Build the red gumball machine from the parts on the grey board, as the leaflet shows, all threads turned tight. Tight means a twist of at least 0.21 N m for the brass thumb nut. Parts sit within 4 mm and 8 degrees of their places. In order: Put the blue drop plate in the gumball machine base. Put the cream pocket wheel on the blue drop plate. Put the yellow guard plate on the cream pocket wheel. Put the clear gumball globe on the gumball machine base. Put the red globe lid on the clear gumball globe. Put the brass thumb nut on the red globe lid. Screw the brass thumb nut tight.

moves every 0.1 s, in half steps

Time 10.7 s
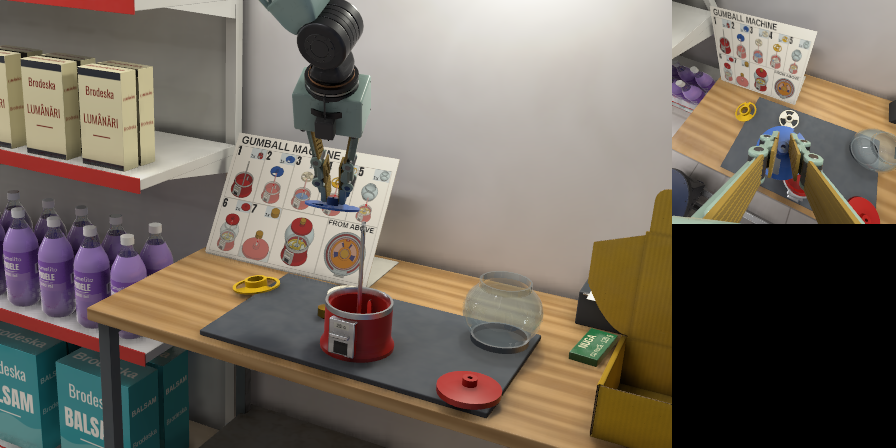C520 R505621640504588547598505481020e409470594

R548488445524470496500
R548492441525470493500
R546496437524472491500
R540506447521480493500
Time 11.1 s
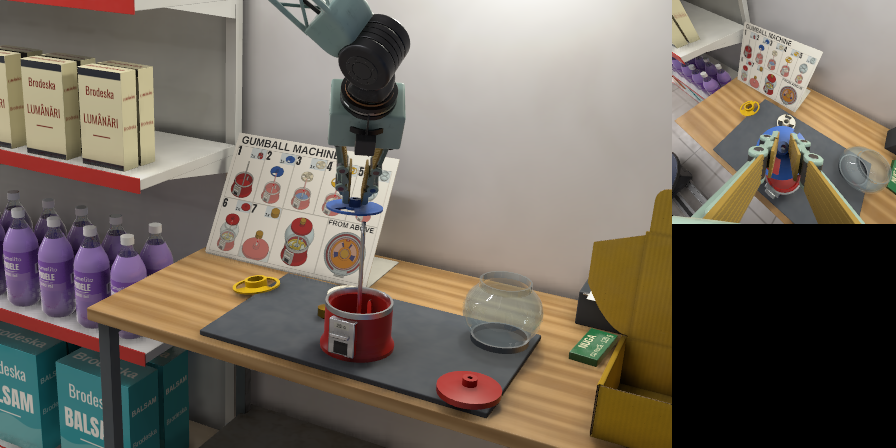C520 R514618628497580560600502504020e418483580

R530514460515488495500
R517518479
R507518490
hold
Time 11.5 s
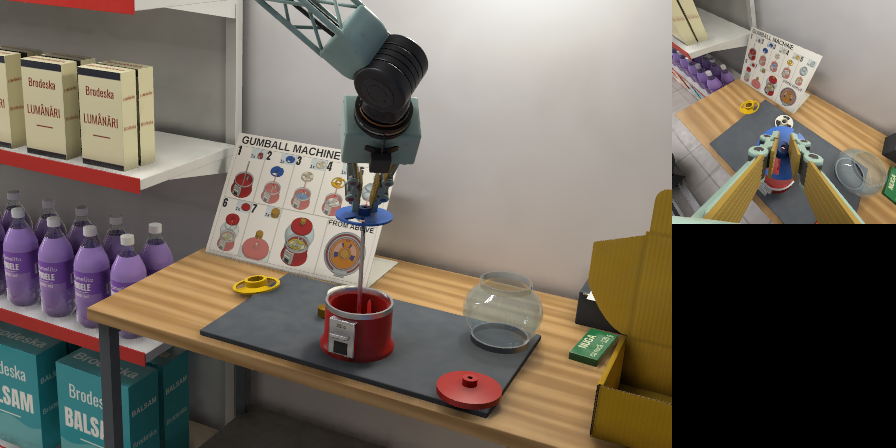C520 R517621624495577564600500507020e422492574

hold
hold
hold
hold
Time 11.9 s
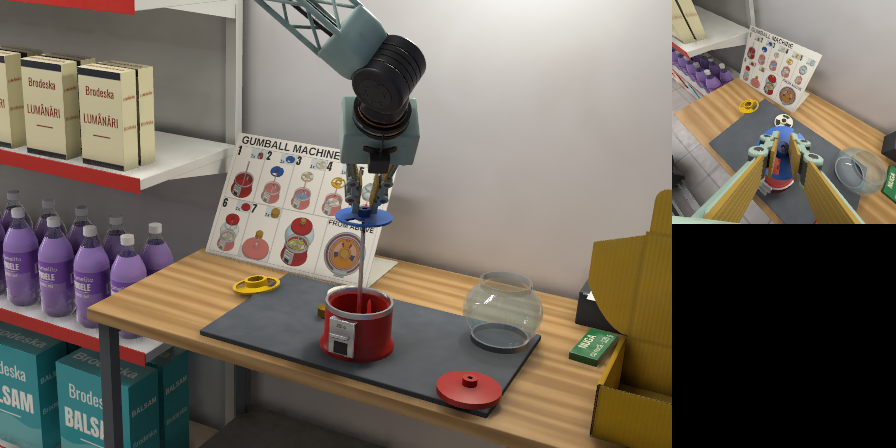C520 R517621624496577563600500507020e422491574

hold
R500506500
R500512500500502500500
R501516502
R500518500
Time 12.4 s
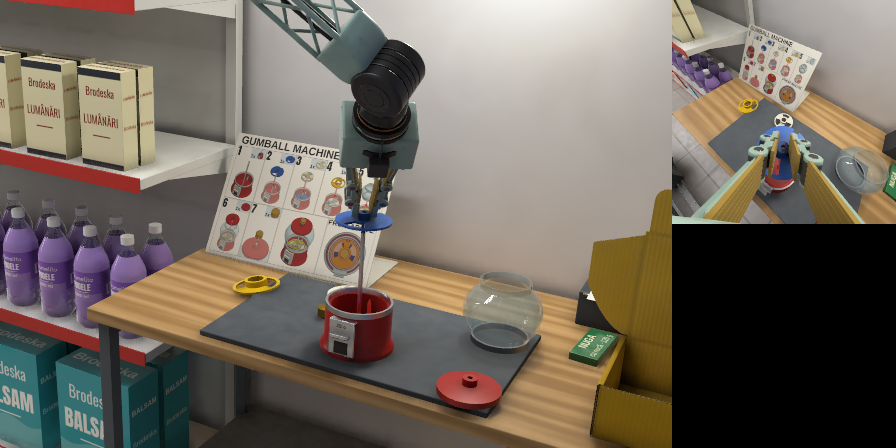C520 R517623624496577563600500506020e422492574

R500524500
R500536500
R500558500
R502580499
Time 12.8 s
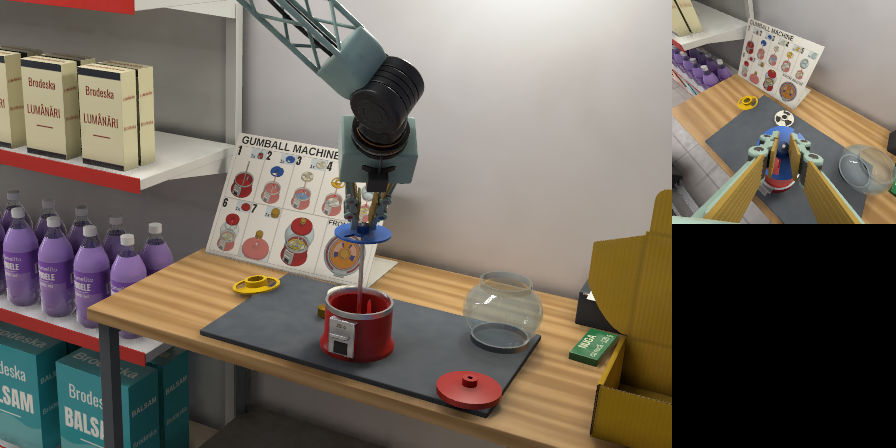C520 R517631624496577563600500506020e424497574

R502596499
R500600500
R500600500
R500596500
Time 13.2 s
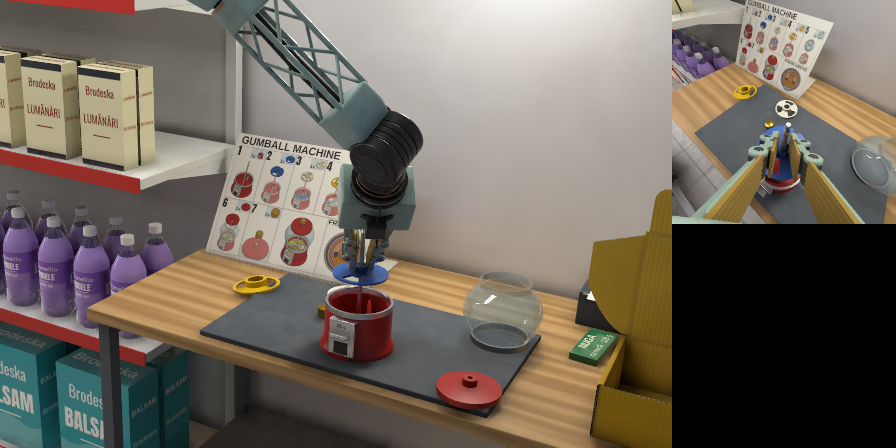C520 R517651624495577564600501507020e429512574

R500578500
R500558500
R500538500
R499528498
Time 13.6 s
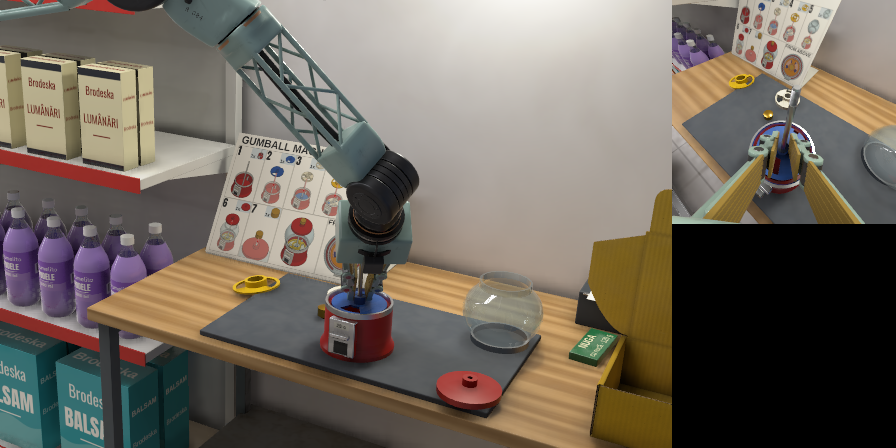C520 R517664624496577564600500506020e432522574

R500522500
R500520500
R500528500
R500534500
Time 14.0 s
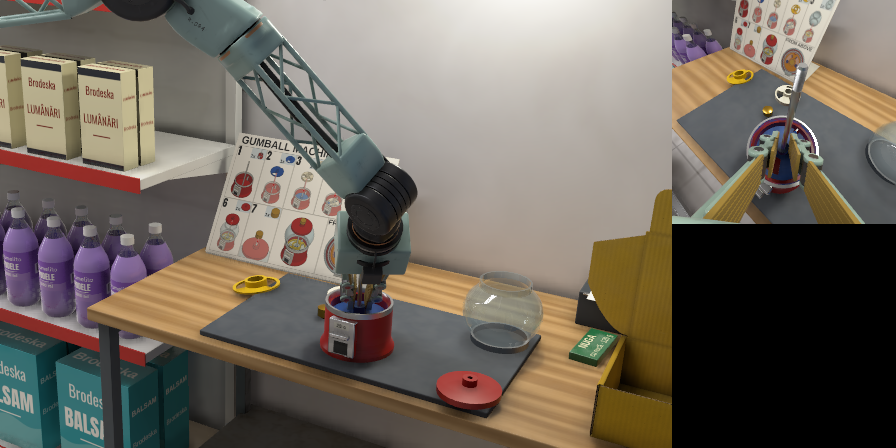C520 R517669624496577563600500506020e432525574

R500530500
R500520500
R499508498
hold
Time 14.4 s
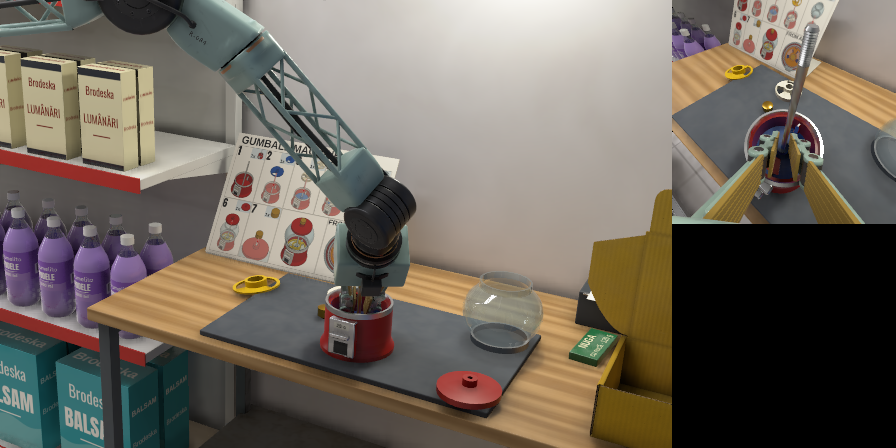C520 R517674624496577563600500506020e433529574

R500502500
hold
R500502500500500500510
R500502500500500500509
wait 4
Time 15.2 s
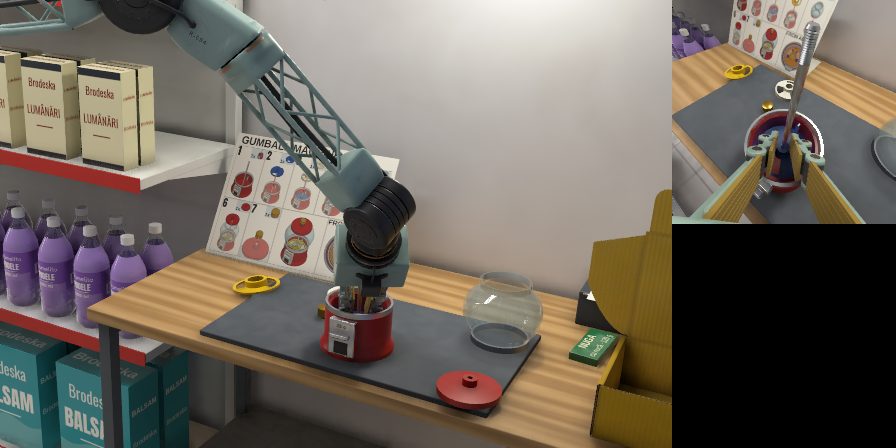C520 R517674624496577563600500506029e433529574

hold
hold
R500492500
R500480500
R500458491
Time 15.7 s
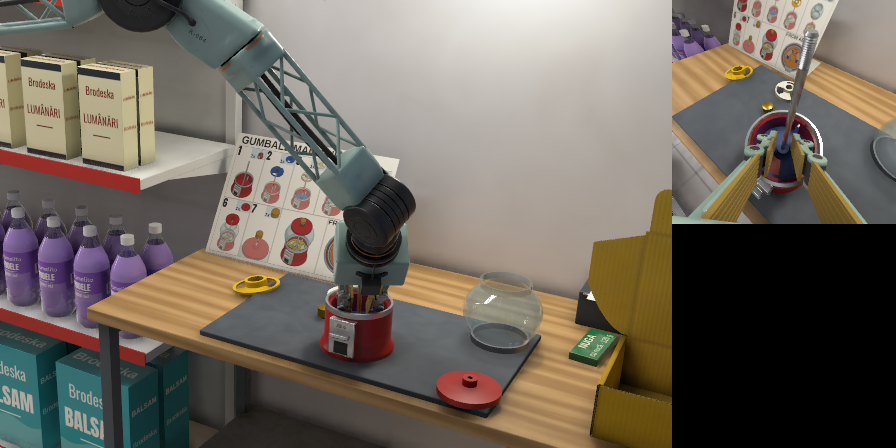C520 R517672624496577564600500506029e433528574

R501442478
R503430453
R493434437500502500500
R463450447501510502500
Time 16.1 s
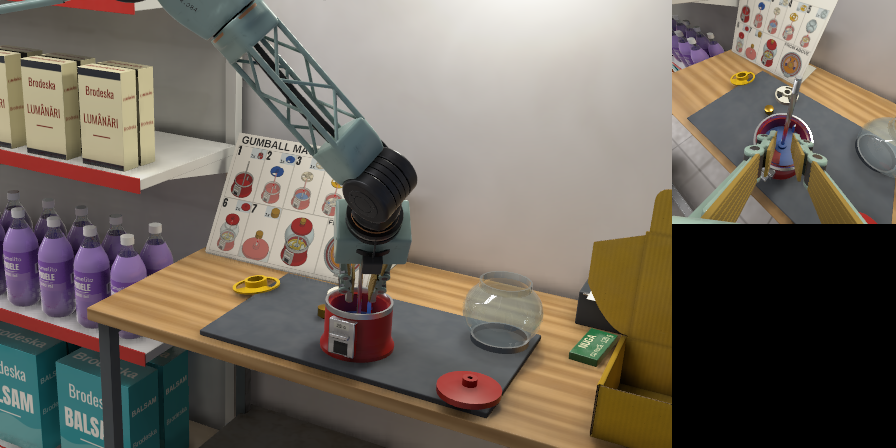C520 R517660616498577563600499504029e430516569

R431468474501518502500
R424486526499524503500
R433496566499526503500
R451504595497526503500
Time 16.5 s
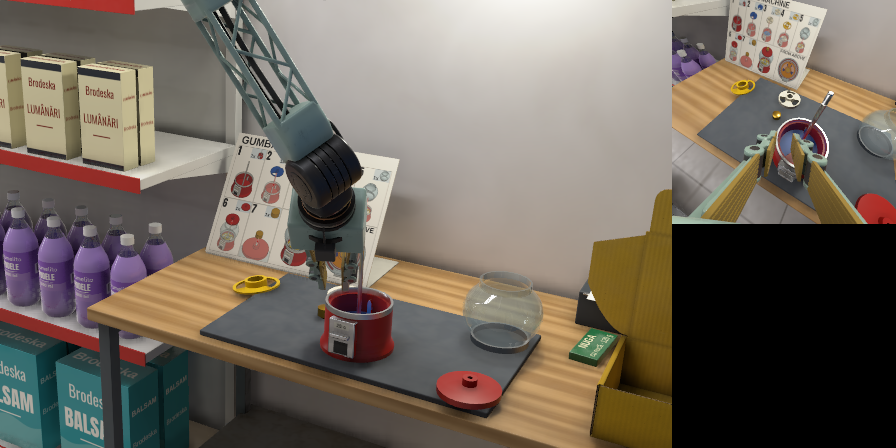C520 R503655619509576564599499487029e424497570

R464508604497528503500
R480512606499528503500
R492520607499530503500
R508530604500530500500
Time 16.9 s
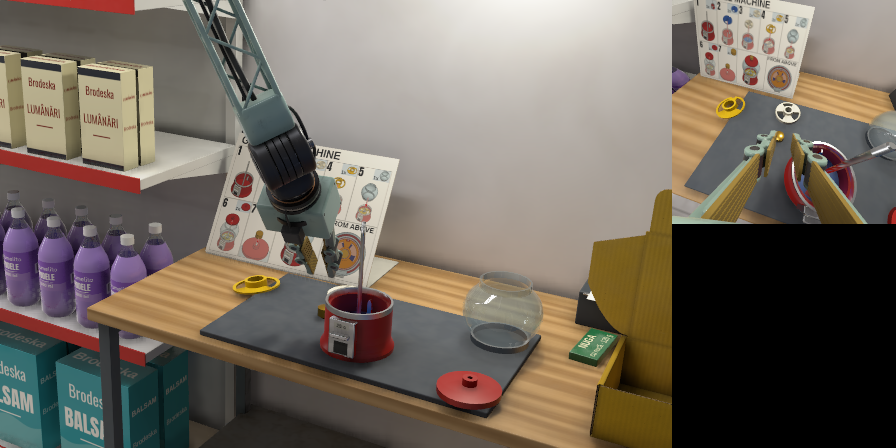C520 R499658640521577560594500466029e421491587

R520536601500530500523
R529540597500528500500
R536542594499526498529
R535544581501522497500
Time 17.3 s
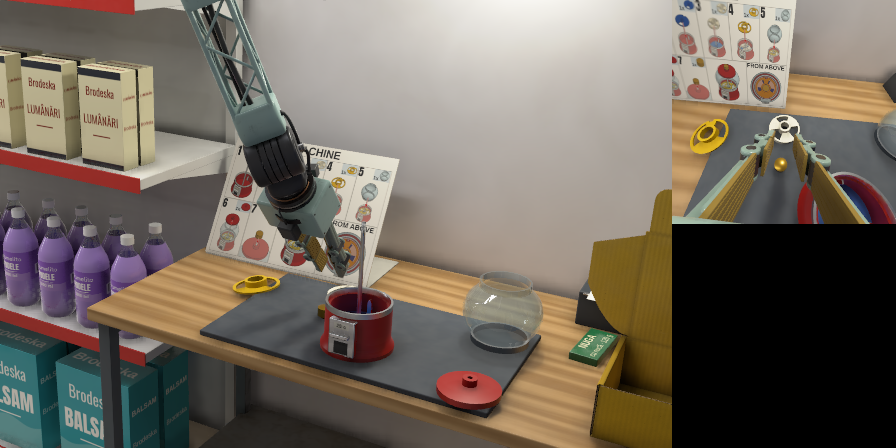C520 R504666661532577555586501449044e422497605

R531542563500516496500
R524530539
R514518522
R507506506501502497500
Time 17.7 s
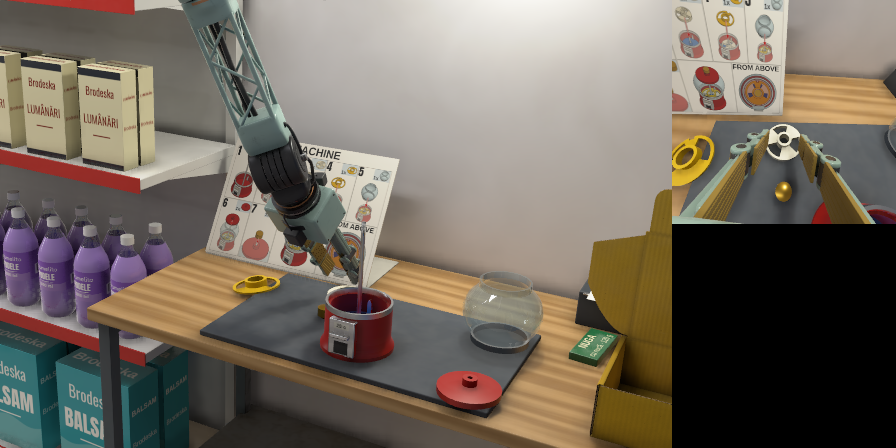C520 R509673670536577552582500443058e423504614

R504502500
hold
hold
R509516509
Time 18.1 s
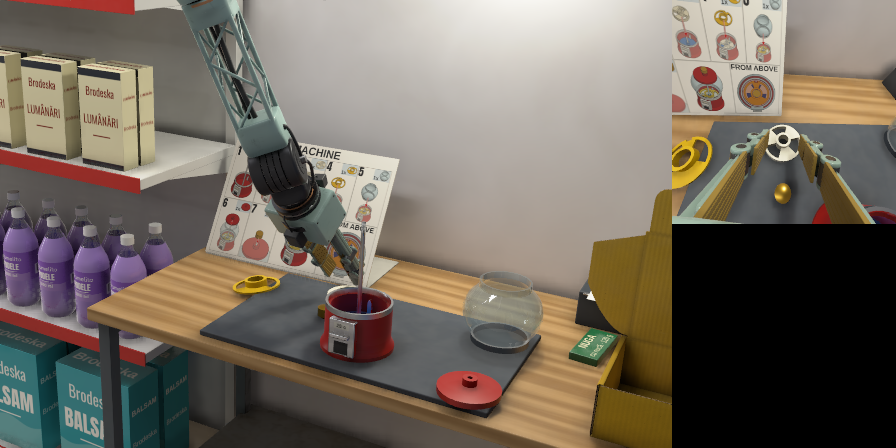C520 R509673670537577552582500442058e423504614

R516532521500500500485
R520542528
R519536527
R514524520
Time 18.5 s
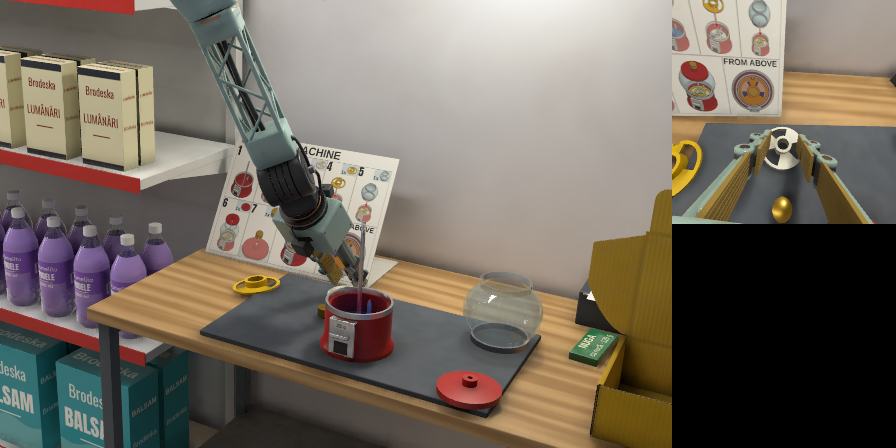C520 R512680675536577552582500443044e425513617

R511518515
hold
hold
R500500500
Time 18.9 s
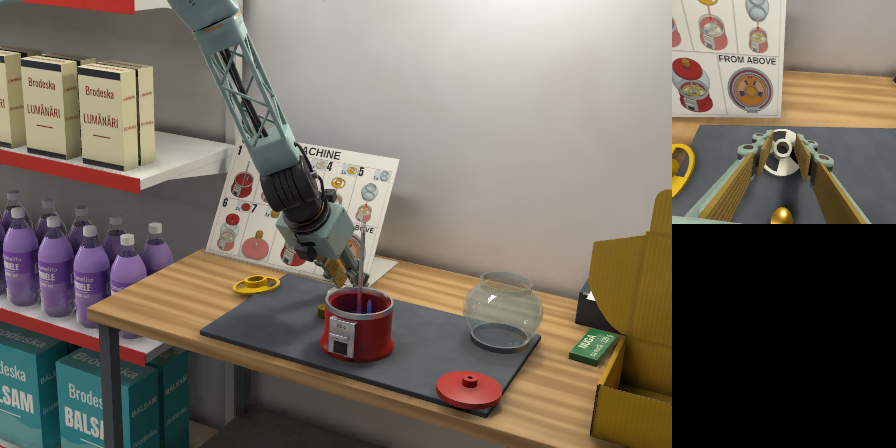C520 R514683677537577552582500443043e425515618

R500500500500500500460
R500502500500500500460
R500502500500500500460
R500500500500500500462
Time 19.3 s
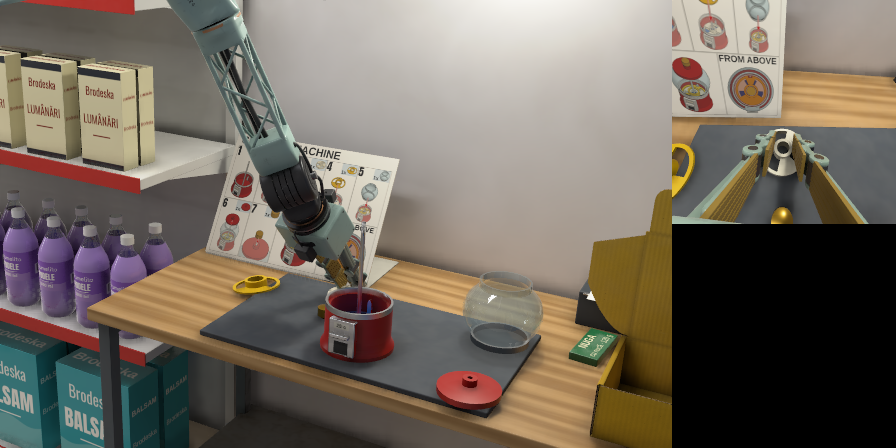C520 R514683677537577552582500443032e425516618

hold
hold
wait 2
R500490500
R499478498
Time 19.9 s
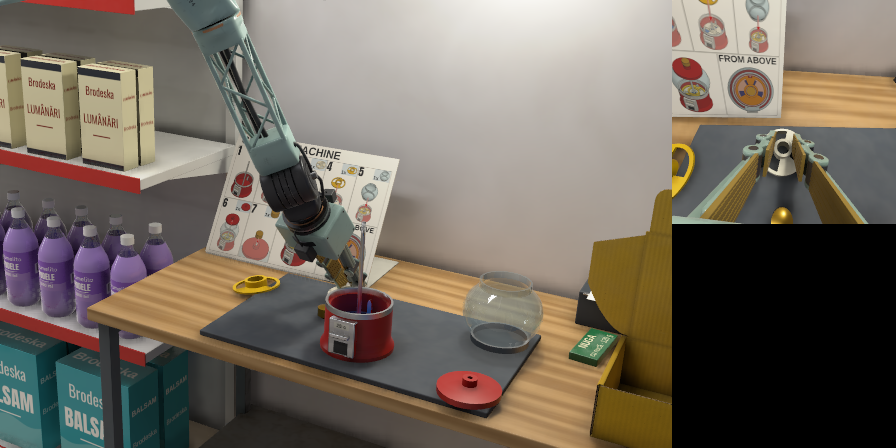C520 R514682677537577552582500443032e425515618

R501458493
R504440485500502500500
R508422470501504502500
R512414455501508502500
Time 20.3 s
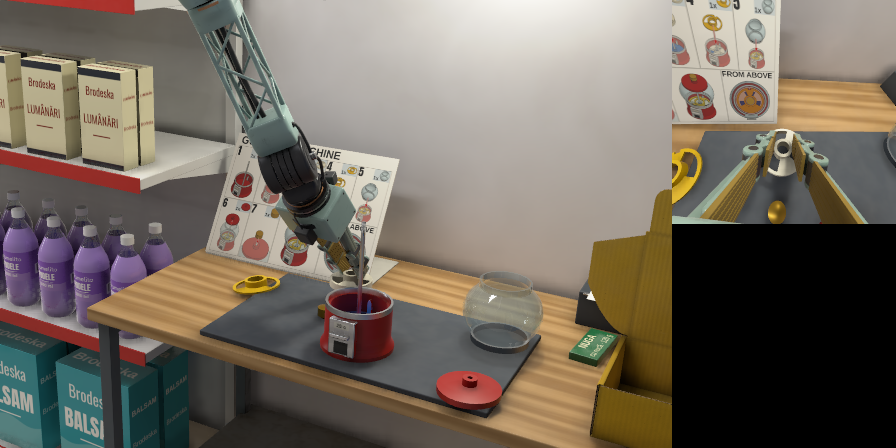C520 R515671674539576552581499441032e423505616

R513410446499508503500
R514408443498510501500
R513406446499512503500
R511404451501512502500
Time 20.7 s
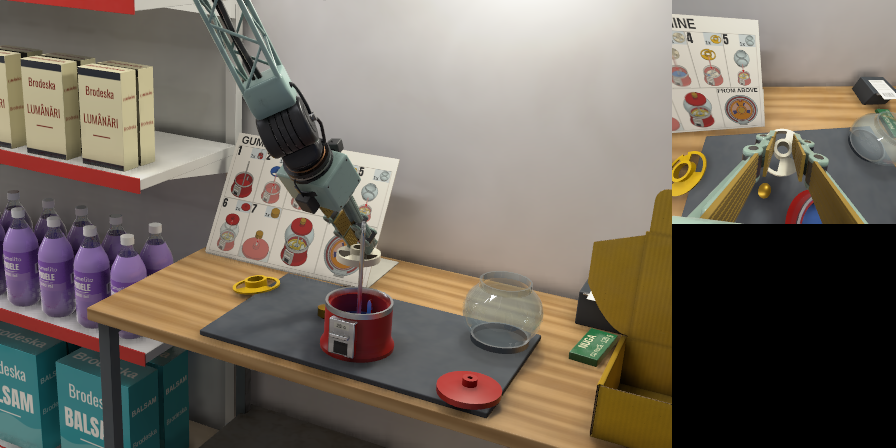C520 R517652662542576549576500435032e418489608

R508404455499512503500
R508400455498512501500
R504402452498512501500
R503410444498510501500
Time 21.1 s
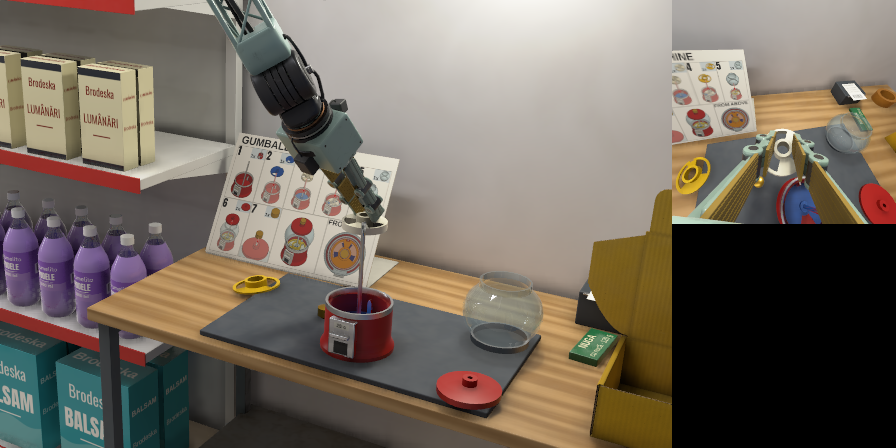C520 R519631652546577545570500428032e410472603

R499424430501510502500
R497438416501510502500
R495458408
R494478408
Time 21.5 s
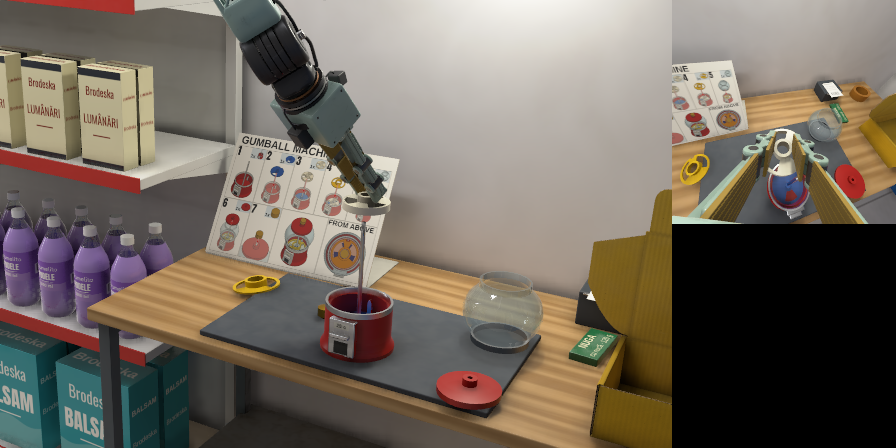C520 R518618636549577541565500424032e403461593

R494496428501502502500
R496508452
R498512477
R499510492
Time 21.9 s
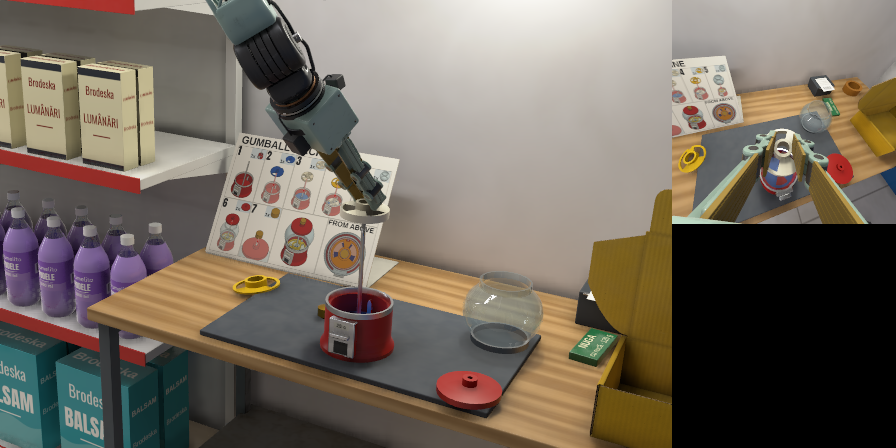C520 R517618625549577542564501423032e403460586

R499506498
hold
hold
hold
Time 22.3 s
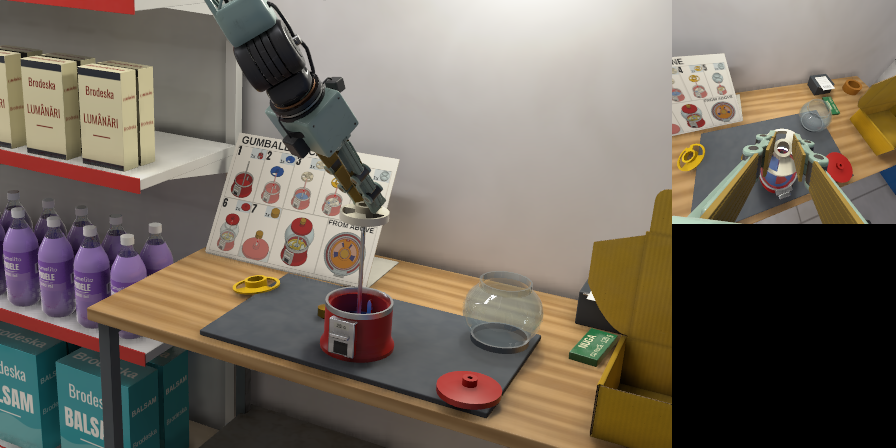C520 R517619624549577541564501423032e404460586

R498512501
R498530501
R501558502
R503578501
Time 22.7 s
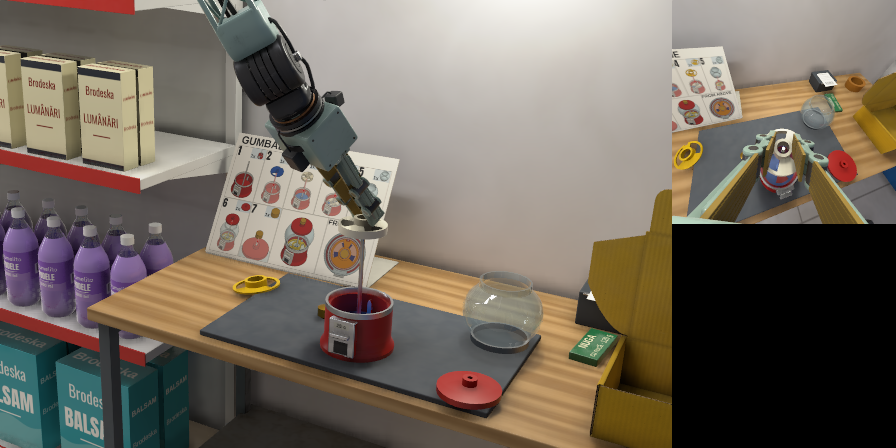C520 R517627625548577541564501423032e406464586

R502592499
R502594499
R499594498
R499592498
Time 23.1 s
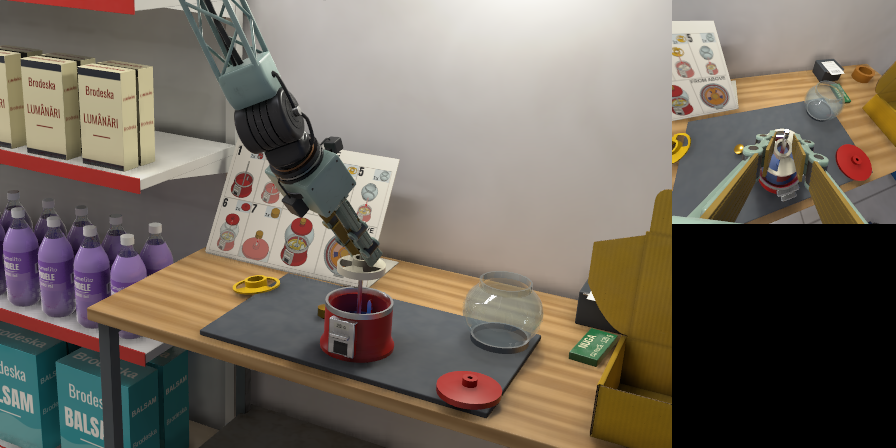C520 R517647625548577542564501423032e415478586

R499588498
R500582500
R500566500
R500550500
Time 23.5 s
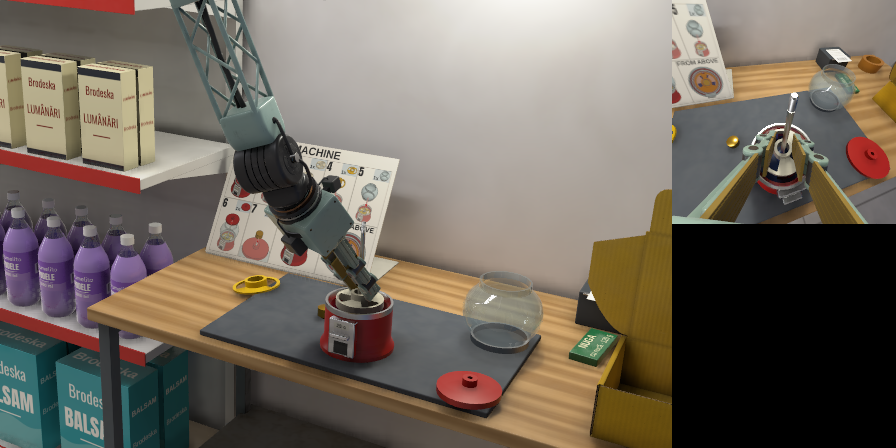C520 R517663625548577542564501423032e422492587

R497530499
R500518500
R498508501
hold
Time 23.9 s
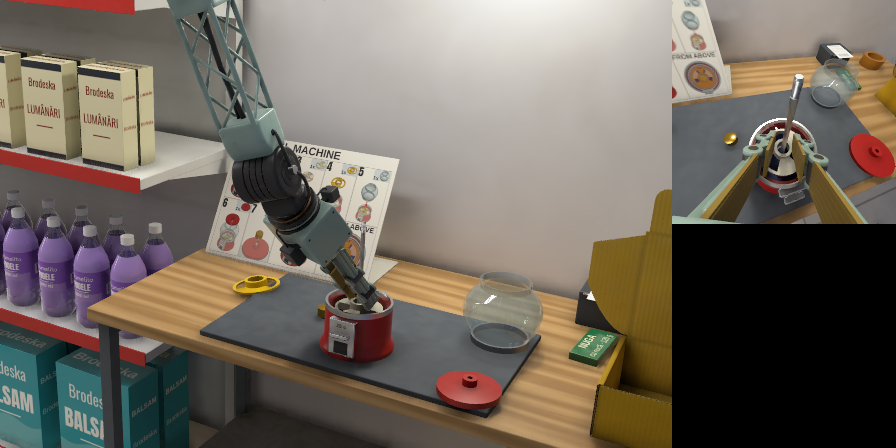C520 R517666625549577541564501423032e423495587

hold
hold
R499504498
R501508497
R501514497
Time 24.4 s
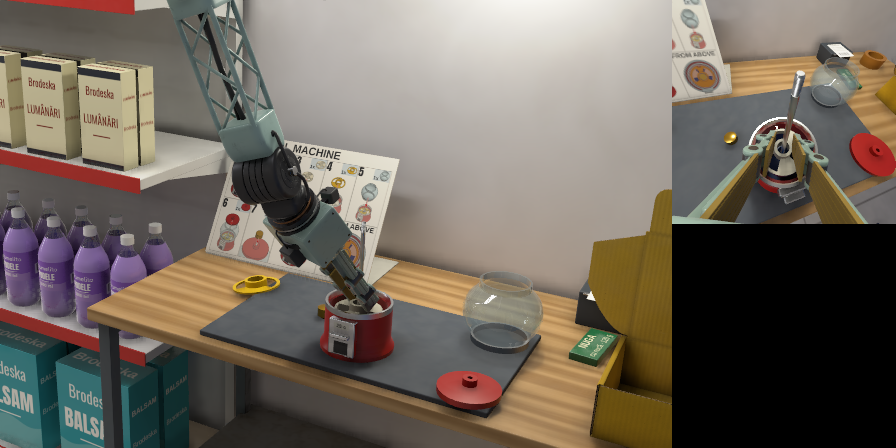C520 R517667625549577541564501423032e423496587

R500518500
R500518500499500498500
R500514500
R500506500
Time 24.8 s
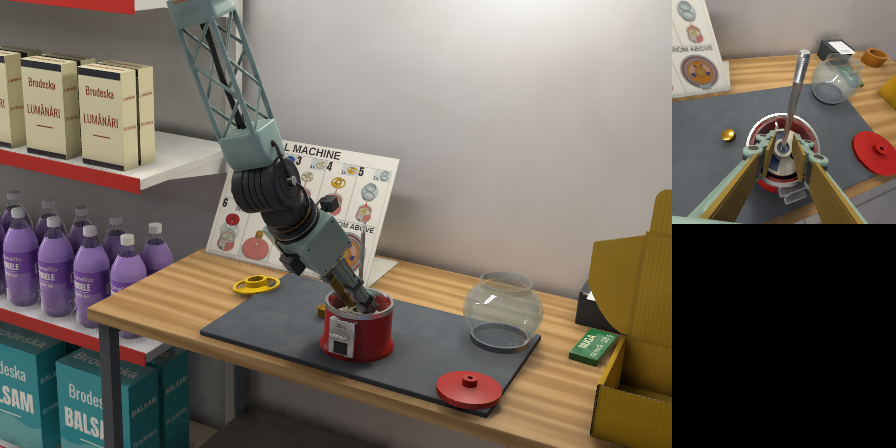C520 R517671624549577541564500423032e425499587

hold
hold
R501502502500500500510
R501502502500500500509
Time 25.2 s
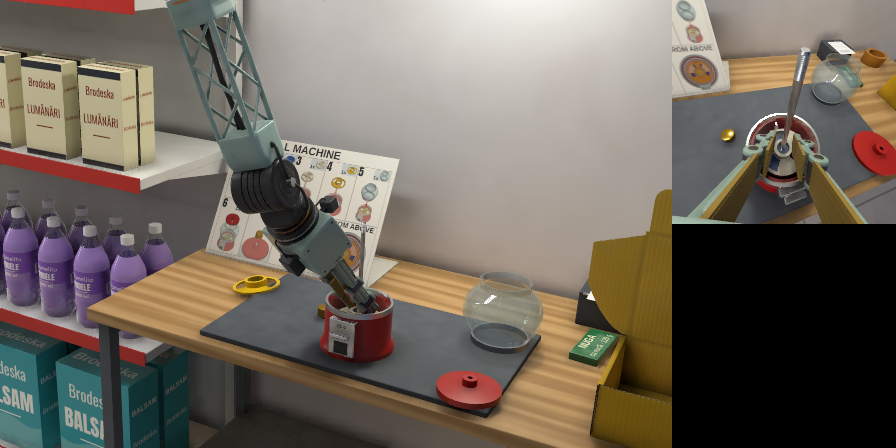C520 R517671624549577541564500423032e425499587

hold
R500500500
hold
hold
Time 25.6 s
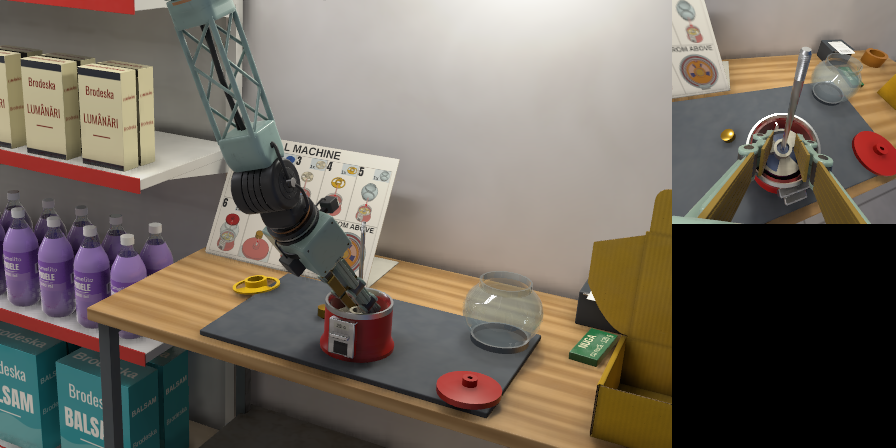C520 R517671625549577541564500423042e425499587

hold
hold
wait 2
R499492498
R497480497
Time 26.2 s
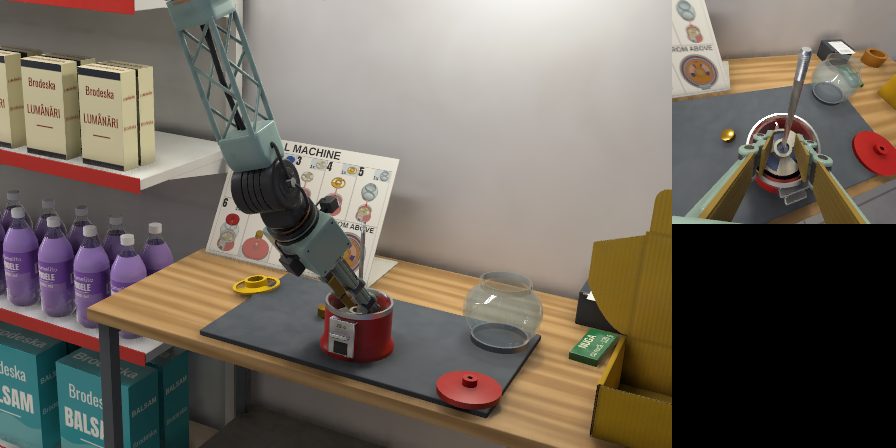C520 R517670624549577541564500423041e425499587

R485462487
R470450476
R447444471498494501500
R428446478498486501500
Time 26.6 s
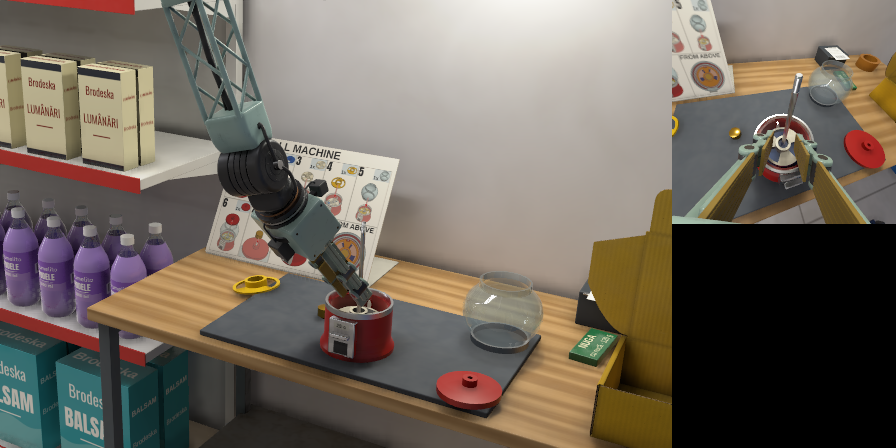C520 R511661621549577541565499424041e420489584

R415466506496476502500
R407488538496468502500
R420508570495462502500
R434516583495460502500
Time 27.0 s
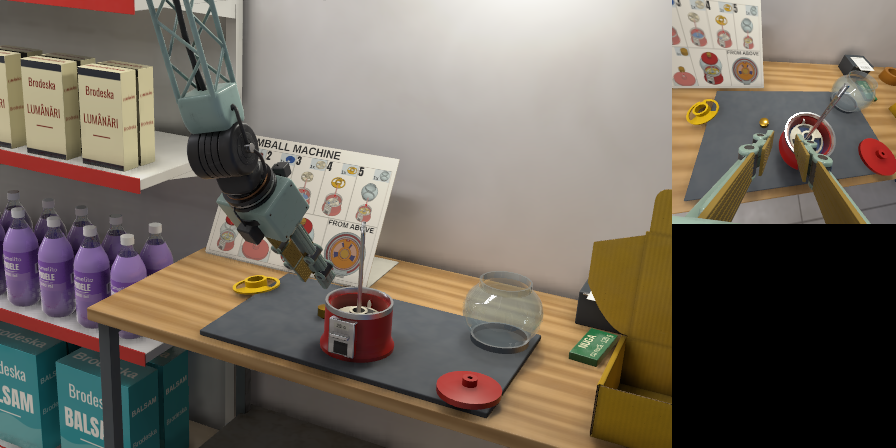C520 R494657627542578547578496438041e416481585

R448520588495458502500
R455524589496458500500
R455524584497460499500
R455524584497460499500
